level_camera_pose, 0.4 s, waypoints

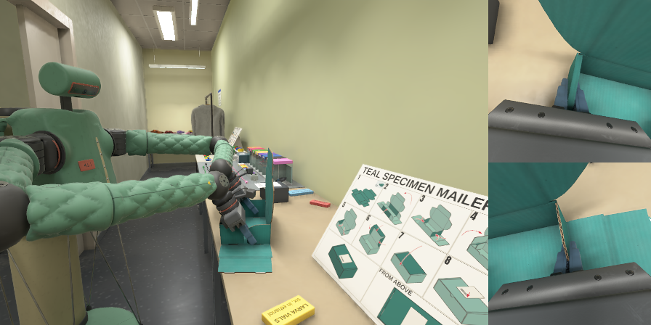R 21 384 788, 54 84 0, 0 0 -100, 2. L 39 370 1019, 63 78 0, 0 -1 -100, 9. Base. Camera 404, 0 17 99, 100 1 0
R505596447554584500500500400002 L510592505563578500500499400009 B500500500

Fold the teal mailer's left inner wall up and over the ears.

R505597447554584500502499400000 L510597505564577500501499400007
